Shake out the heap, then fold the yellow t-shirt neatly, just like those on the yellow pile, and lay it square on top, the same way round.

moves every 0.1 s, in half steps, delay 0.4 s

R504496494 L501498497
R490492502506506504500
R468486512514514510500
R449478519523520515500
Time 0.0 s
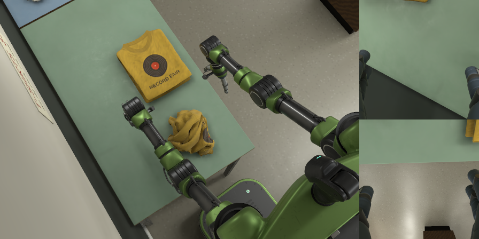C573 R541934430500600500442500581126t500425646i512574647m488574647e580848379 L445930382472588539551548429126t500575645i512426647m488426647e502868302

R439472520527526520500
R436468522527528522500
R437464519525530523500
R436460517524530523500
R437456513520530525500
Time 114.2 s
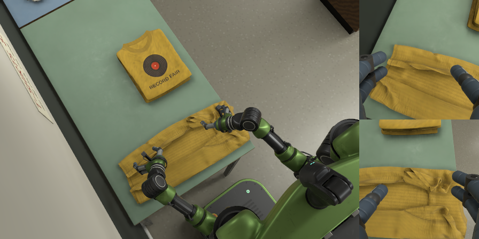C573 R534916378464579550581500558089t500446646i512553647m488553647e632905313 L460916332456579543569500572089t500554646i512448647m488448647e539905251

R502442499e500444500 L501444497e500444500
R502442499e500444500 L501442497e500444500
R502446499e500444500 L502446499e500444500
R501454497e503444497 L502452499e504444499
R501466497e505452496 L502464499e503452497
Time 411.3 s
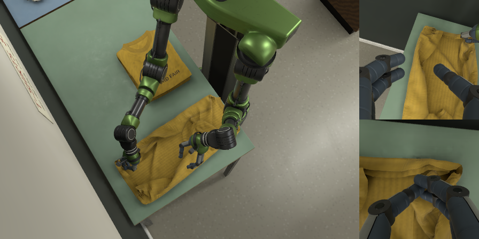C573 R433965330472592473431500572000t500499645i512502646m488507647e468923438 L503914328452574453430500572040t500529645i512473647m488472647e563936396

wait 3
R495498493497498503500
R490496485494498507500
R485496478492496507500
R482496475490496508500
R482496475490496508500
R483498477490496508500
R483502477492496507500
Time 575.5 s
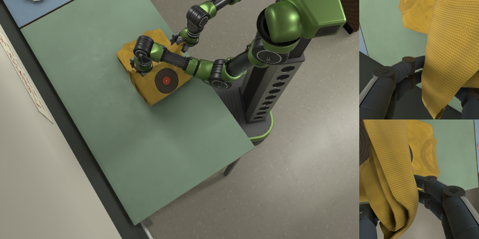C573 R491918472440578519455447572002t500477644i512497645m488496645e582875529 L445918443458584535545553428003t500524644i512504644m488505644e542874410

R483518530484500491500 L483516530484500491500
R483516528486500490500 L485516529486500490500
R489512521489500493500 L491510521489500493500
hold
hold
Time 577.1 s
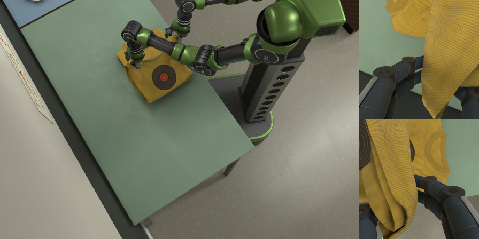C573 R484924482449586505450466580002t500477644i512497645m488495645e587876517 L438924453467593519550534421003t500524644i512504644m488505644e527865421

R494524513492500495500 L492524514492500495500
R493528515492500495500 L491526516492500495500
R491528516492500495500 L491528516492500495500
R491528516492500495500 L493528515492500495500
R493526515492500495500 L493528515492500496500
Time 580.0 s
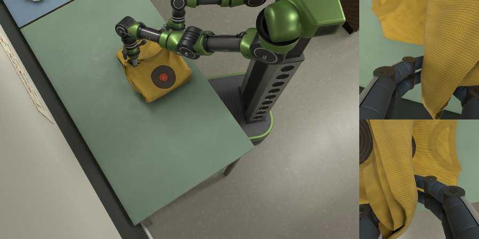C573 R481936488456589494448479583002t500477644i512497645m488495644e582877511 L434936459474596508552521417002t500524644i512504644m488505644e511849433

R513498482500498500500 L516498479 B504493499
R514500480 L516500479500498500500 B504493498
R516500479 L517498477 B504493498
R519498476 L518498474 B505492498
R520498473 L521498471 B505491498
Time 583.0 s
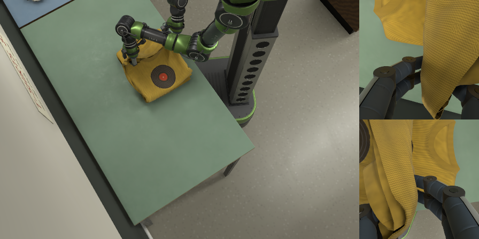C573 R480936489456589495448479583002t500477644i512497645m488495644e559875565 L433936461475596508552521417002t500524644i512504644m488505644e520877443

R530498459 L531498457 B509486497
R527500458 L529498457498498501500 B508486497
R528500460500498500500 L529500457 B508486497
R528500462 L530500459500498500500 B508487497
R528498462 L530500459500498500500 B508487497
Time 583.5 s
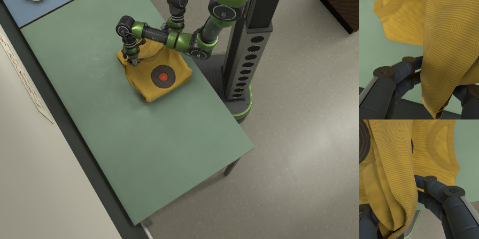C573 R480936489456590495448479583002t500477644i512497645m488495644e549876574 L434936460475596509552521417002t500524644i512504644m488505644e522879447

R527498462499498498500 L528500460 B507487497
R527498462 L526498460500498500500 B507487497
R525498465 L527498462 B507488497
R524500468500498500500 L525498463 B507489497
R522500468 L525498465498498501500 B507489498
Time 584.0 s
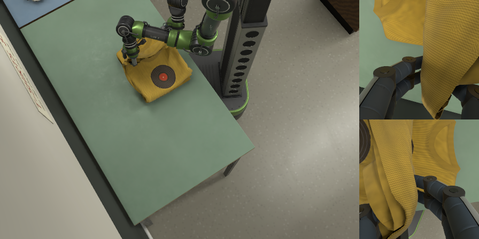C573 R480936489455589495448479583002t500477644i512497645m488495644e539877581 L434937460475596508552521417002t500524644i512504644m488505644e523880452

R522500468 L523500466 B506489498
R520498469 L522498468 B506490498
R522498473500498500500 L523498470500498500500 B506491498
R520498473 L522498473 B505491498
R518500474 L518500474 B505491498
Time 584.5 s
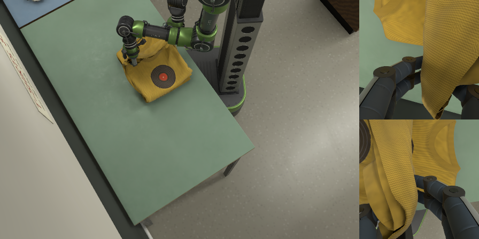C573 R480936489456590495448479583002t500477644i512497645m488495644e532878585 L434936460475596508552521417002t500524644i512504644m488505644e524880457

R517500477 L519500476 B505492498
R518498478 L518498478 B504493498
R516498479 L516498479 B503494498
R515498482 L516498479500498500500 B504494499
R513500484498498501500 L515498482 B504494499
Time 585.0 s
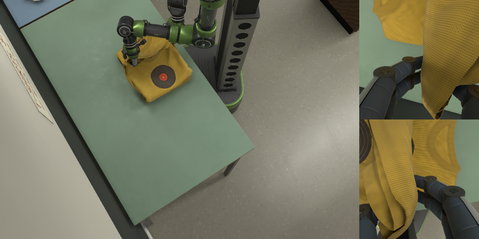C573 R480936489456590495448479583002t500477644i512497645m488495644e526879587 L434936460475596508552521417002t500524644i512504644m488505644e525881461

R510500488 L511500485 B503495499
R508500488 L508500488 B502496499
R509498490 L509498490 B502497499
R509498490 L509498490 B501498499
B501498500
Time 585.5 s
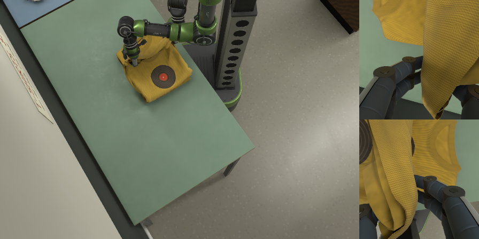C573 R480936488456590495448479583002t500477644i512497645m488495644e523880588 L434936460475596508552521417002t500524644i512504644m488505644e525881465

hold
R504500499 L504498499
hold
hold
hold
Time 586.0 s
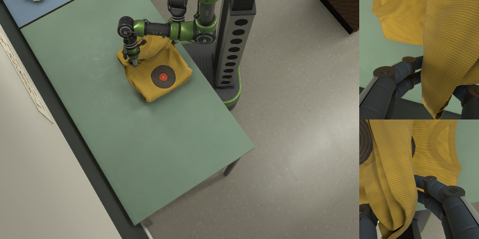C573 R481936488456589494448480583002t500477644i512497645m488495644e521880589 L434936459475596508552521417002t500524644i512504644m488505644e525880466

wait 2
R497504510497500497500 L497504510497500497500
R492508518493500494500 L492508518492500496500
R488512524491500493500 L488512524490500495500
R486514526490500491500 L486512526489500493500
R484514527490500491500 L486514526489500493500
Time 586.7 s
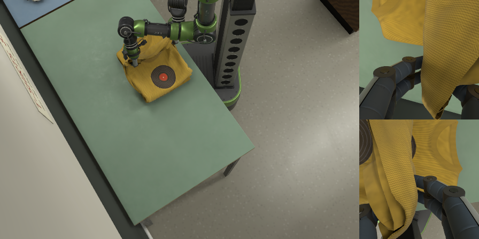C573 R481936488456589494448480583002t500477644i512497645m488495644e521880588 L434936459475596508552521417002t500524644i512504644m488505644e526880466

R484514527490500491500 L486512526489500493500
R486514526490500491500 L486514526489500493500
R486514526490502491500 L486514526489500493500
R486514526489502493500 L486514526488500492500
R486516525489500493500 L486514526489500493500
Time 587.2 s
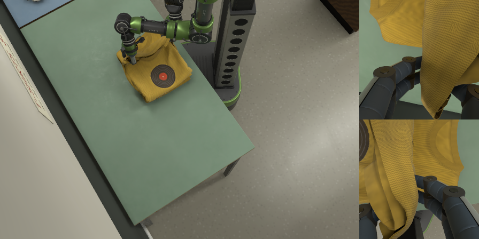C573 R478939492460591489447487584002t500477644i512497645m488495644e524879592 L432939463478598502553514416002t500524644i512504644m488505644e521881467

R488518524490500491500 L488516524489500493500
R489520521490500491500 L489518521489500493500
R490520519490500491500 L490520519489500493500
R492522518490500491500 L490520519489500493500
R492522518492500490500 L492522518489500493500
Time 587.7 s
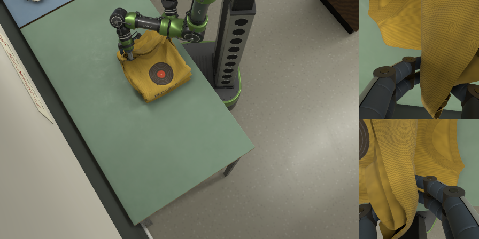C573 R475942497466592483447496585002t500477644i512497645m488495644e528878595 L429942468483598494553504416002t500524644i512504644m488505644e513880468

R490522519493500492500 L492520518489500493500
R490522519493500492500 L492522518489500493500
R492520518491500493500 L492520518492500495500
R494514513493500494500 L494514513494500496500
hold
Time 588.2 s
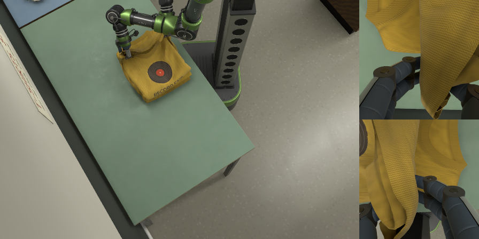C573 R473946501472593477447505584002t500477644i512497645m488495644e532878595 L427946472488598487553495416002t500524644i512504644m488505644e506879471

L501502502
hold
hold
hold
hold
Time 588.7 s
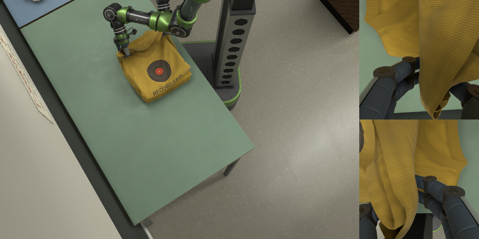C573 R471950504477593472447512584002t500477644i512497645m488495644e534878593 L425950475492598481553488416002t500524644i512504644m488505644e500878474

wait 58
R499506503497500499500 L499506503497500499500
R498514505497500497500 L498512505495500498500
R496520508495500498500 L496518508
R496522508495500498500 L496520508495500498500
R496522508495500498500 L496522508495500498500
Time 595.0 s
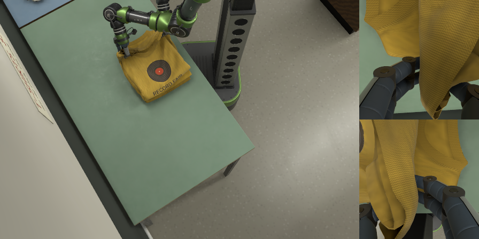C573 R471950504477593472447512584002t500477644i512497645m488495644e534878593 L425950475492598481553488416002t500524644i512504644m488505644e500878474

R496520508494500496500 L495520508495500498500
R496520508 L496520508494500496500
R498520505495500498500 L498520505
R498520505495500498500 L498520505495500498500
R500520504494500496500 L500520504495500498500
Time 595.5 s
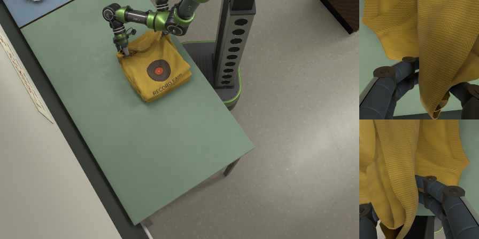C573 R470954505479593469447515584002t500477644i512497645m488495644e534878591 L424954476493597478553485417002t500524644i512504644m488505644e496877475

R500520504494500496500 L500518504495500498500
R500520504 L501518504496500495500
hold
L501506502
hold
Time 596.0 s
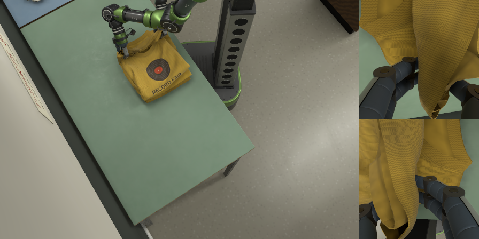C573 R469958506481592466448520583002t500477644i512497645m488495644e534878590 L423958477495596474553480417002t500524644i512504644m488505644e491875478

hold
hold
hold
hold
hold
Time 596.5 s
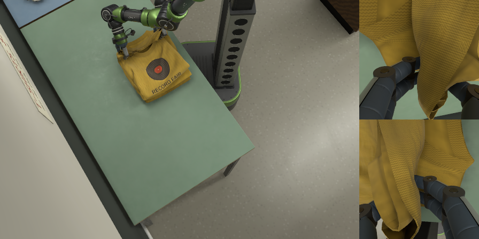C573 R469960506482592464448522582002t500477644i512497645m488495644e533879588 L423960478497596472552478418003t500524644i512504644m488505644e488873479

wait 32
Ri500486492 Lm500503499
Rt500512496i500496496m500498497 Lt500498499i500494501m500494501
Rt500494501i500523503m500524504 Lt500510501i500472504m500471504
Rt500479502i500544502m500545503 Lt500521501i500460503m500459503
Rt500474502m500542502 Lt500522501i500459501m500458501
R502500499498500501500m500530500
Ri500516498m500526498 L502500499t500507500i500480498m500484499
Rt500497500i500509499m500523498 Li500486498m500493499
Rm500521498 Li500489498
Rm500517498 Li500494499
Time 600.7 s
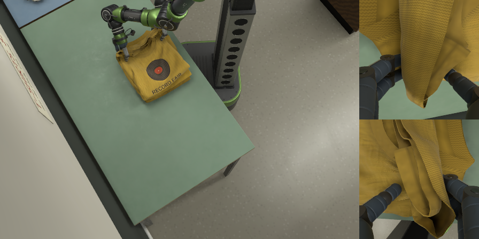C573 R469960506482592464448522583049t500462646i512530648m488526647e533879588 L423960478497596472552478418053t500540645i512471648m488470648e488873479

Rt500501500 Li500501500
Rm500509500 Li500504501
Li500505501
R501502502m500505501 L501498502
R498502505500500500500m500504501 L500498504501500502500
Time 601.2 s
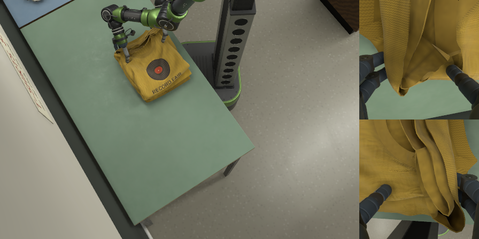C573 R469960506482591464448522582078t500452646i512546647m488549645e533878589 L423960477497596472552478418078t500547645i512449645m488454647e488873479

R496502508m500502501 L496498508
R497502510502500499500m500502502 L496498508
R497502510m500502502 L496498508
R499500509503500501500m500503501 L496498508503500501500
R499500509m500504501 L496496508
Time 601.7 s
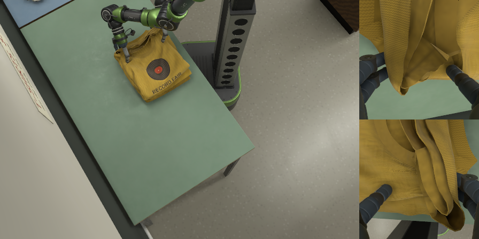C573 R469960506482592464448522583079t500453646i512546647m488551645e533878589 L423960478497596472552478418076t500547645i512454646m488454646e488873480

R499500509m500504500 L496496508
R499500509 L498496507501500502500
R497502510501500502500m500504500 L498498507
R497502510 L498498507503500501500
R497500510m500504500 L496496508
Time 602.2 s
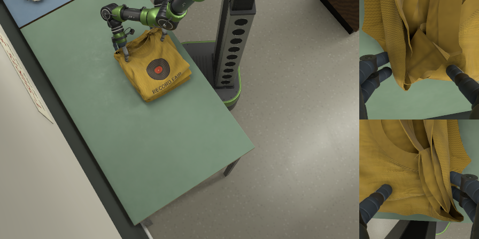C573 R468960508481592466448520583076t500453646i512546647m488547647e534878588 L422960479496596473552479417076t500547645i512454646m488454646e487873480

R496500508503500501500m500503500 L496496508503500501500
R496498508m500503499 L496496508
R498496507t500504500i500497500m500498500 L498498507
R498496507t500507500i500494500m500495500 L498498507503500501500
R498498507t500509499i500493500m500492500 L498498507
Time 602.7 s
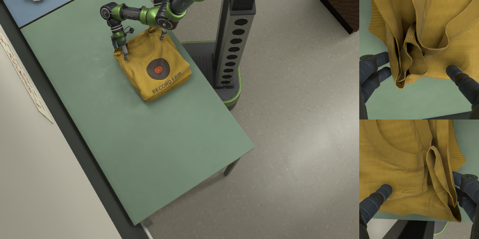C573 R467960510481592466448519583077t500453646i512546647m488549647e534878588 L421960481496597474552480417076t500547645i512454646m488454646e487873481

R498498507503500501500i500494500 L496496508
R498498505i500495500m500495500 L498498507501500502500
Rt500492501i500506500m500502500
Rt500491501
L502498499
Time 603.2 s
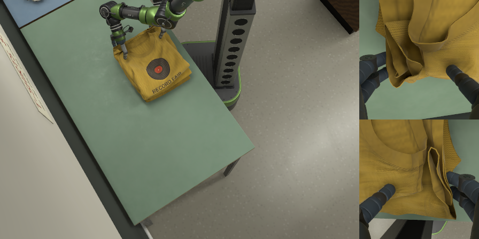C573 R466959512480592467448518583068t500459645i512541647m488546647e535878588 L420959482495597476553482417076t500547645i512454646m488454646e486872481

hold
hold
Ri500501500
hold
hold
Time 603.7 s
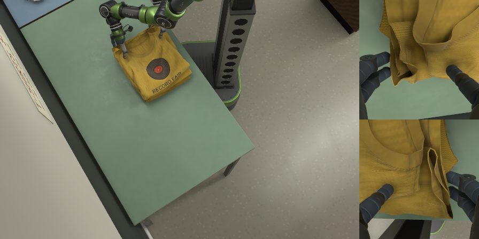C573 R466959512480593468448517583073t500454646i512544647m488545647e535878588 L420959483495597476553482417076t500547645i512454646m488454646e486872481

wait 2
R501494504 L501494502503500501500
R500488506501500502500 L500488504
R496484508 L498482507
R496482508503500503500 L497482510503500501500
R495484510 L493484511503500503500
R494488513505500502500 L492488514
R492490514 L492488514503500503500
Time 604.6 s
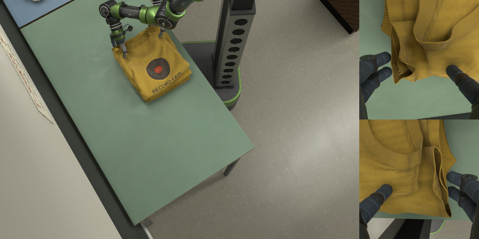C573 R465958513479593468448517584075t500453646i512546647m488546647e536878588 L419958484494597477553483417076t500547645i512454646m488454646e487873481

R490490514503500503500 L493490515503500503500
R493490515503500503500 L492490514505500502500
R493490515505500502500 L492490514
R493490515505500502500 L492490514505500502500
R492492514505500502500 L493492515
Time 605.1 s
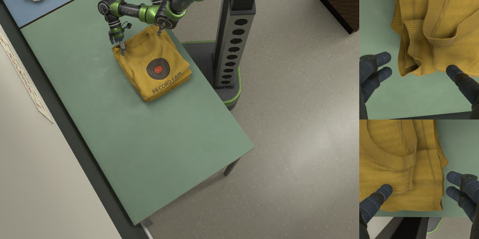C573 R464956515478593470447514584075t500453646i512546647m488546647e537878588 L418956486493597479553486416076t500547645i512454646m488454646e487873481

R495494510 L495494510503500503500
hold
hold
hold
L502498499
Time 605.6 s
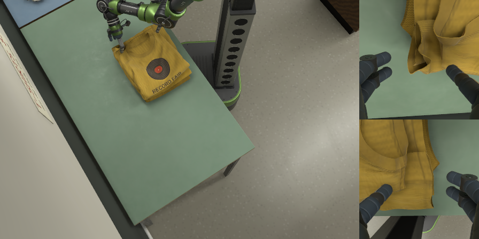C573 R462954518477593473447511584075t500453646i512546647m488546647e538878588 L416954489491598482553489416076t500547645i512454646m488454646e486872482

hold
R502498495t500508500i500492500m500492500 L503498497t500492500i500509500m500509500
R505496490502500499500t500511500i500488500m500488500 L507494491504500499500t500488500i500512500m500512500
R509494484504500499500t500511500i500488500m500488500 L513492482506500498500t500488500i500512500m500512500
R509492479506500498500t500512500i500488500m500488500 L516492479505500496500t500488500i500512500m500512500
R509492479506500498500t500512500i500488500m500488500 L515492477505500496500t500488500i500512500m500512500
R509492479506500498500t500513500i500488500m500488500 L513492478506500498500t500488500i500512500m500512500
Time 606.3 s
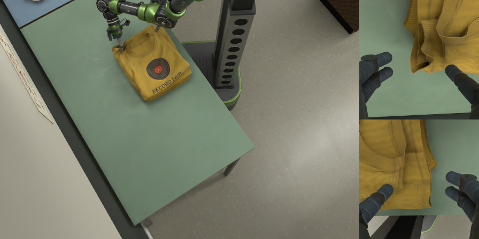C573 R462954519477594474447510584064t500459646i512540647m488540647e538878588 L416953490491598482553490416064t500541646i512460646m488460646e486872482

R509494479506500498500t500503500i500499500m500498500 L515492477507500497500t500492500i500508500m500507500
R509492478506500498500t500508498i500494499m500494499 L514490480507500497500t500494498i500505499m500505499
R509492478506498498500t500504500i500496500m500496500 L514490480507500497500t500497500i500503500m500503500
R509492478506498498500t500507498i500495499m500494499 L516492479505500496500t500495499i500503499m500504499
R509496479506498498500t500514495i500489497m500489497 L515494477505500496500t500488496i500509497m500509497
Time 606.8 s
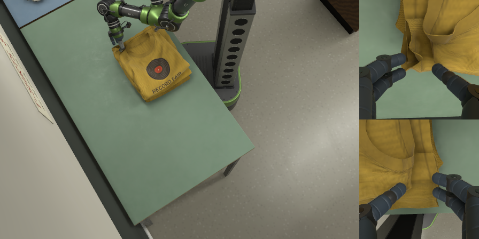C573 R463952515478595477447508585033t500475646i512525647m488525647e536878589 L418952486493599486553492416033t500525646i512475646m488476647e490874479

R510500481506500498500t500502500i500498500m500498500 L514498480506500498500t500499500i500501500m500501500
R510504481506500498500t500506498i500494498m500494498 L514502480507500497500t500493498i500506499m500506499
R510506481506500498500t500493503i500503502m500503502 L514504480507500497500t500506503i500498502m500497502
R510506481506500498500m500503501 L514504480
R510506481506500498500 L516504479505500496500
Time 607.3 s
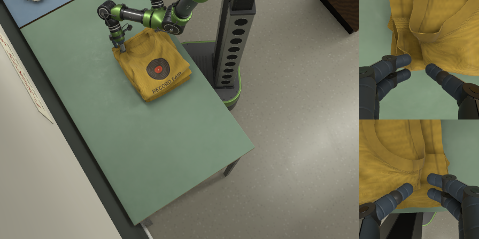C573 R465951511480596481447505584014t500486643i512517645m488516645e533879589 L421951482495599491553494415015t500515643i512483645m488483645e493876476

R510506481506500498500 L514504480505498496500
R510506481506500498500 L514504480507498497500
R510506481506500498500 L515506482507500497500i500499500
R510508481506500498500 L514506480507500497500
R509506484 L513504484
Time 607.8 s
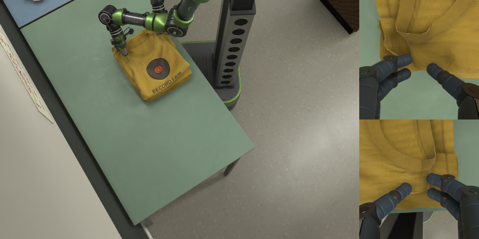C573 R466953507481597485447503585021t500481645i512519647m488519646e530879588 L423952478498600495553497415021t500520646i512482646m488481646e496877474

hold
hold
hold
hold
hold
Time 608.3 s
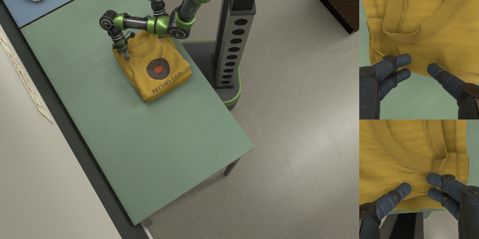C573 R468954504482598489447500585022t500480645i512519647m488519646e526880586 L426953474500600500553500415022t500520646i512481646m488481646e499878472

hold
R503508501 L502510499
R503518501 L502520499
R502524499 L502528499
R502526499 L502530499
R502528499 L502532499
R504528499 L502530499
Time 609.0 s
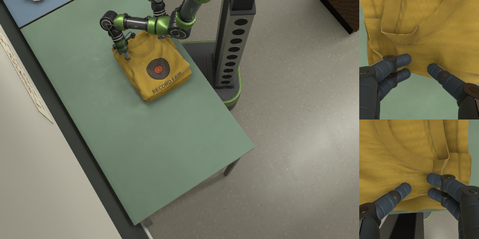C573 R468954503482598489447500585022t500480645i512519647m488519646e526880586 L426953474500600500553500415022t500520646i512481646m488481646e499878471

L502520499
R503512501
hold
Rm500500501
R503506501502500499500
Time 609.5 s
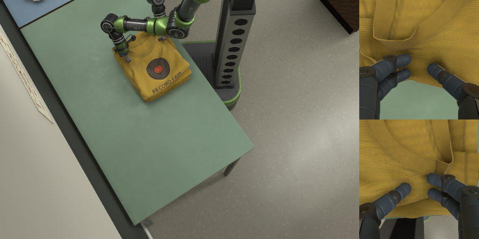C573 R468960503482598489447500585022t500480645i512519647m488519646e525880585 L426960474500600500553500415022t500520646i512481646m488481646e497877472

hold
hold
Rm500501502
Rt500501501i500498500m500500502 Lt500498499i500501500m500501500
Rt500504500i500494500m500496501 Lt500495500i500505500m500505500
